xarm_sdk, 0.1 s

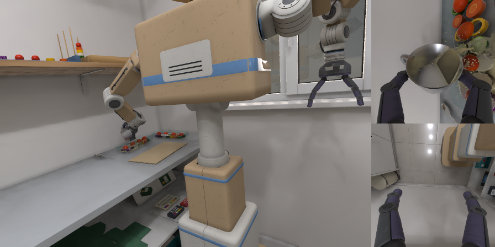R 248 -381 262, 0 0 -100, 0 100 0, 126, tips 0 -74 146, 0 74 147. L 201 778 110, 20 86 -47, 4 -48 -87, 81, tips 0 52 146, 0 -46 147. Base. Camera -646 -362 381, 79 58 -18, 57 -81 -12
right.set_servo_cartesian([247.6, -381.3, 262.5, -180.0, -0.1, 180.0])
right.set_gripper_position(850)
right.move_thumb(0.0, -74.4, 146.1)
right.move_index(0.0, 73.6, 146.7)
left.set_servo_cartesian([200.9, 778.3, 110.2, -118.1, -7.4, -9.3])
left.set_gripper_position(547)
left.move_thumb(0.0, 51.8, 146.0)
left.move_index(0.0, -45.9, 146.6)
base.move(0.0, 0.0, 0.0)

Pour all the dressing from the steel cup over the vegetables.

right.set_servo_cartesian([247.6, -381.6, 262.4, -180.0, -0.1, 179.9])
left.set_servo_cartesian([209.5, 781.0, 110.5, -118.1, -5.4, -10.3])
left.set_gripper_position(446)
left.move_thumb(0.0, 24.0, 143.1)
left.move_index(0.0, -8.9, 138.7)
base.move(0.1, 0.0, 0.0)
